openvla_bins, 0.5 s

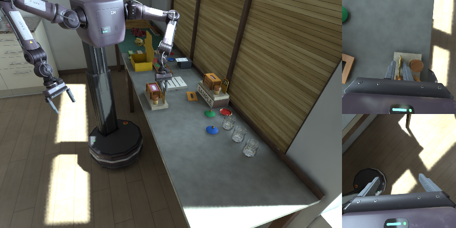R -586 -46 1128, 28 84 47, -40 55 -74, 110. L -49 -168 1458, 6 95 32, -94 16 -29, 19. Base. Camera 1691, 6 -79 -61

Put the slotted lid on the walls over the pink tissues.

128 128 128 128 128 128 255 129 117 119 128 128 128 43 128 128 128
